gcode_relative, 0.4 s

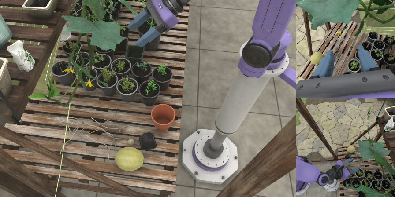R 358 -246 395, 75 -26 -60, -24 -96 12, 57. Camera 683 242 931, -33 -44 -84, -80 61 -1

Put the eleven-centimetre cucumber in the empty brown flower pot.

G91 G1 X16.6 Y-35.0 Z-15.2 A0.8 B-12.4 C-10.4 S54.0
